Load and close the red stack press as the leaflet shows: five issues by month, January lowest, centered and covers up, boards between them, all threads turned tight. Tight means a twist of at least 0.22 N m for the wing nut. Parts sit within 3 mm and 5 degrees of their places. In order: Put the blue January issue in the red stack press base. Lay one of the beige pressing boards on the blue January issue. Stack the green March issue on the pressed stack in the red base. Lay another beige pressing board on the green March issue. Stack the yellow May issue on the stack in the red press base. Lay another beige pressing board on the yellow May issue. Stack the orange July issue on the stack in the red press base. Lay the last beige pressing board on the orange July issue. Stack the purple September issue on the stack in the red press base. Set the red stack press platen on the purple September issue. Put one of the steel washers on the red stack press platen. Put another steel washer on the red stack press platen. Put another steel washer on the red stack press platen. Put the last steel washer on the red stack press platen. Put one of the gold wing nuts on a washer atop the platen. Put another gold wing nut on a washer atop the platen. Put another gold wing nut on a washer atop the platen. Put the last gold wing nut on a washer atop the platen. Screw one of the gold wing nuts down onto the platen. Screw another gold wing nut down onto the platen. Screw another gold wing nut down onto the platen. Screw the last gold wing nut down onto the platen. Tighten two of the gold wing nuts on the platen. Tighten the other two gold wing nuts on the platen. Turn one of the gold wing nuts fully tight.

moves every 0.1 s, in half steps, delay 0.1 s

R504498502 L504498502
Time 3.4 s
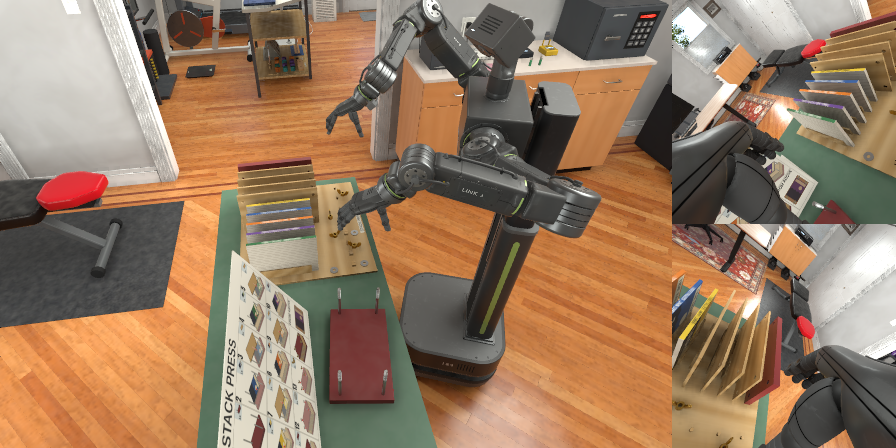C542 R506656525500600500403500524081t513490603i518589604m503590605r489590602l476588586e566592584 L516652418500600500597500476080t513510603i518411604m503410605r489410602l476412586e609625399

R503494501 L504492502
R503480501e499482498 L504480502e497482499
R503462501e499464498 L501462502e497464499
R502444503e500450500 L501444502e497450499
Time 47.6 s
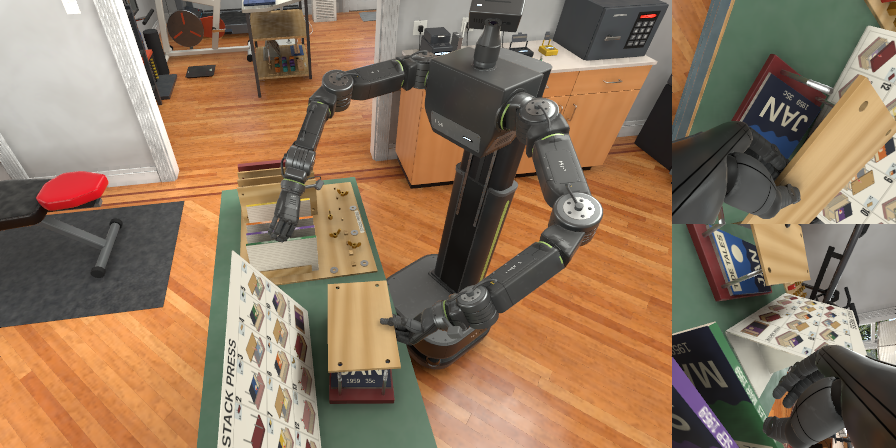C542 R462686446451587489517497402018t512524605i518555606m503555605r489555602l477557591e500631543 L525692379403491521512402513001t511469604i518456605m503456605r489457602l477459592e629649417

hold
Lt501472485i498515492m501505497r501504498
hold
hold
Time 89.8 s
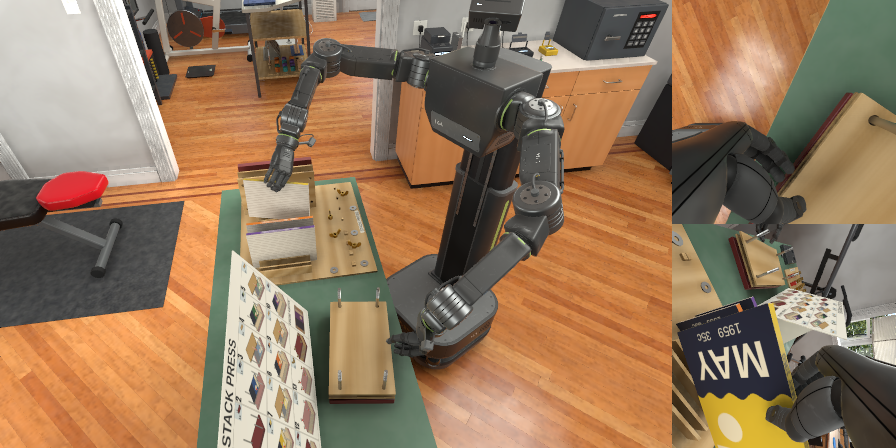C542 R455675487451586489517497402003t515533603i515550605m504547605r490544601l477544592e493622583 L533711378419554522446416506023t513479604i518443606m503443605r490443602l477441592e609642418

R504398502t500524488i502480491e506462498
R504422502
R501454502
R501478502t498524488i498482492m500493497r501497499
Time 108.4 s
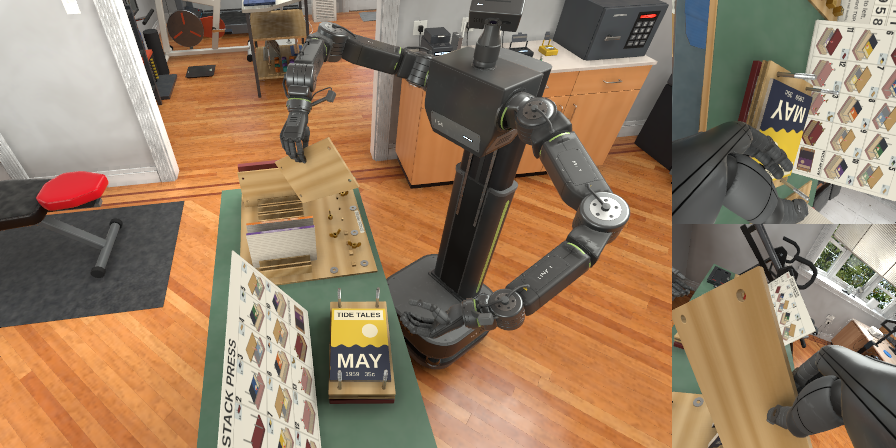C542 R480647476517598491461498408000t513533605i516547605m504544605r490542601l477541592e496607576 L540686386413477543540416537029t512481605i517440605m504440605r489439602l477437592e645649418

R560482423489544440500e509498437 L480386587448530534500t500498500m500502500r500502500l500500499
R558484424489544440500e510500439 L478384591450530530500t500496499i500502499m500501500l500502500
R560484423491542442500e511502440 L478390586454528528500t501492498i500505499m500502499l500502500
R561488425491540446500e512502442 L482410571464522521500t500501500i500501500m500501500r500501500
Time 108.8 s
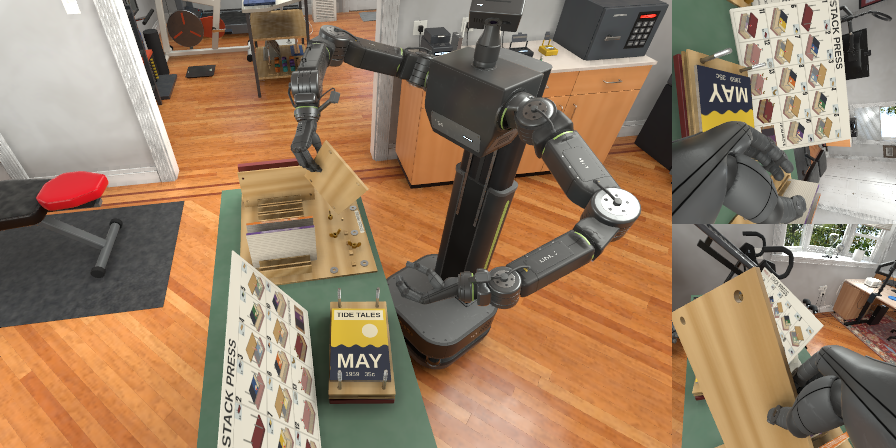C542 R491644461546586477440511421000t513533605i516547605m504544605r490542601l477540592e497606565 L537667400427478564562440550023t513478604i517442605m504442605r489442602l477438592e649646418

R560492427492536451500e513502444 L488436551475516516500t500502501
R559500433493528464500 L494462530485510510500
R554506441495518477500
R545510456497508488500 Lt500501500
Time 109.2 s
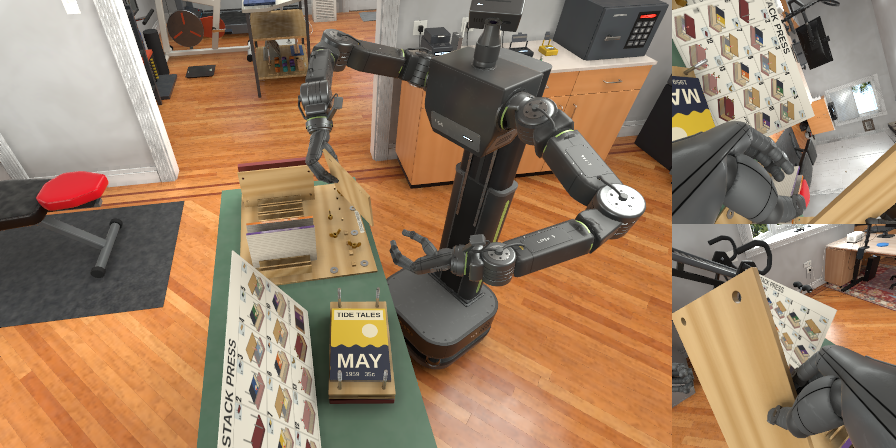C542 R501642447563568462430528434000t513533605i516547605m504544605r490541601l477540592e500606555 L535655409437483575573456552022t513478605i517444605m504443605r489442602l477440592e649644418

R534510471
hold
R508500497
hold
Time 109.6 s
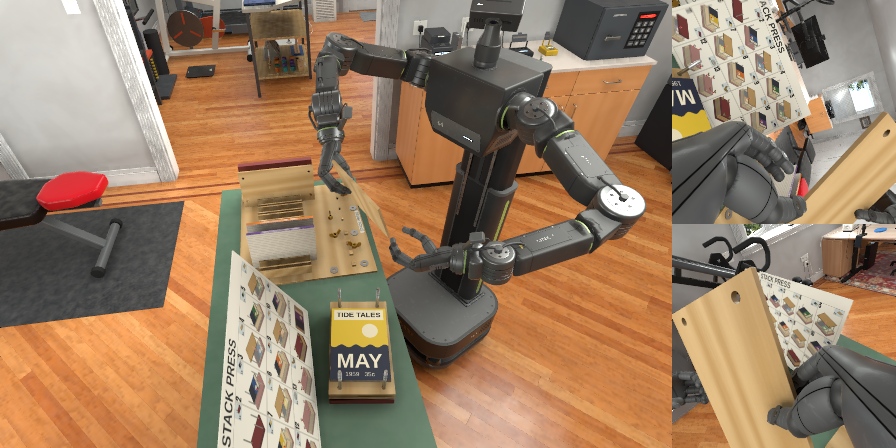C542 R508644440565564459429531436000t513533605i516547605m504544605r490541601l477540592e501607550 L534654410437483576574457551023t512479605i517444605m504443605r489442602l477440592e649644418

hold
L502498503
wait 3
R500498507 L500498507
hold
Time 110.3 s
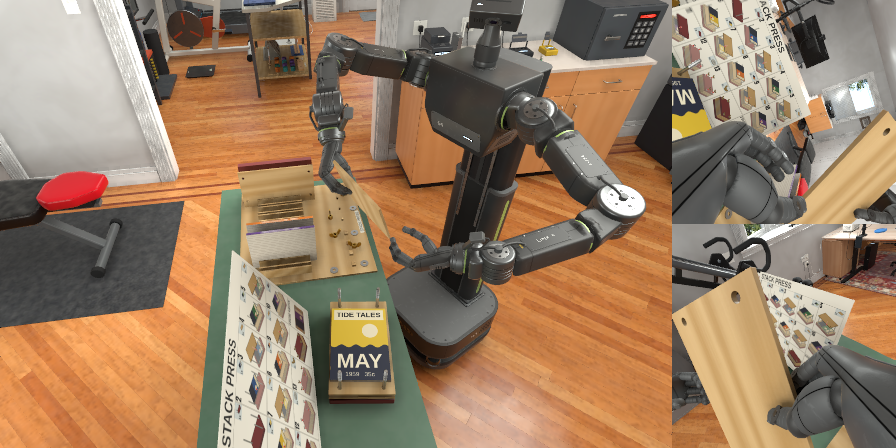C542 R508644440565564459429531436000t513533605i516547605m504544605r490541601l477540592e502607549 L535654410437483576574457551023t512479605i517444605m504443605r489442602l477440592e649644418

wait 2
R501498504
Rt495525487m500493496r500496498l500501500
hold
L496496505
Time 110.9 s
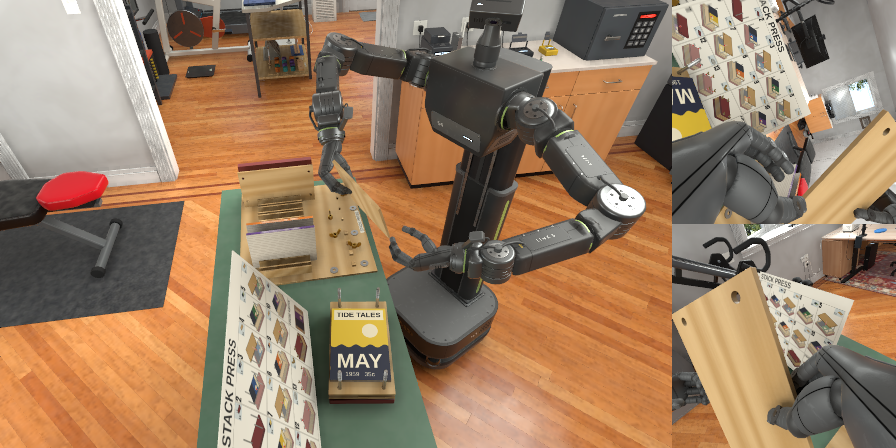C542 R508644440565564459429531436000t513533605i516547605m504544605r490541601l477540592e501607550 L534654410437483576574457551023t512479605i517444605m504443605r489442602l477440592e649644418

L491496508502504499500
Rt495526487m501494498 L484494515502506499500
L475492521503508498500
L471490529502508496500
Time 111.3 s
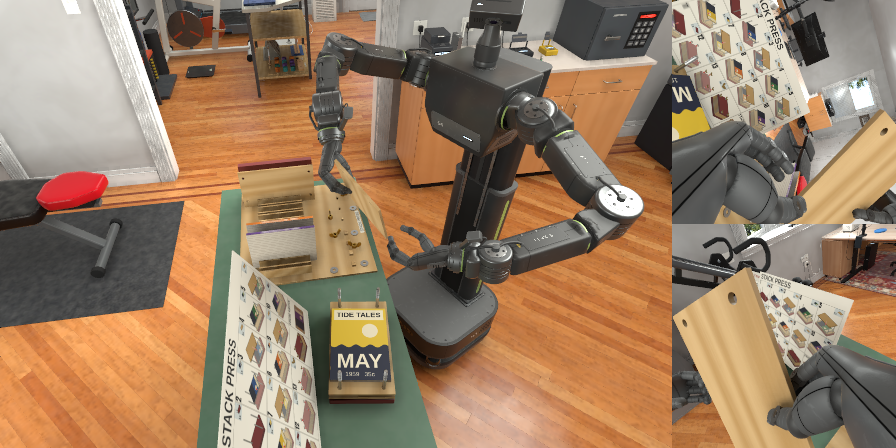C542 R508644440565564459429531436000t512533605i516547605m503544605r490541601l477541592e501607550 L533654411439483577575456550023t512479605i517444605m504443605r489442602l477440592e647644418

L469490537
L468488542t500495500i500504500m500505500r500505500l500505500
L467488548
L471488543t500495500i500505500r500505500l500505500
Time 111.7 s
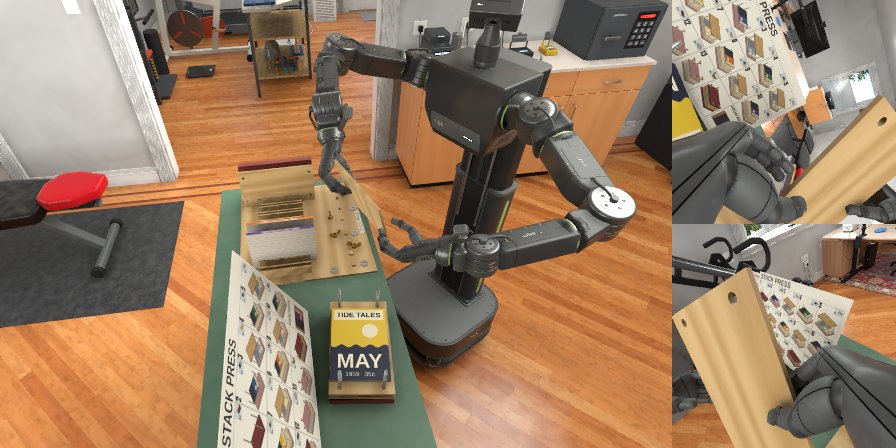C542 R508644440565564459429531436000t512533605i516546605m504544605r490541601l477541592e501607550 L528653416441483579576454547022t513478605i517444605m504443605r489443602l477441592e643645417

L479490533t500495500i500505500m500505500r500505500l500506500
Rm500493496 L487494520t500495500i500505500m500505500r500505500l500505500
Lt500495500i500505500r500505500l500506500
Lt500495500i500505500m500505500r500505500l500506500
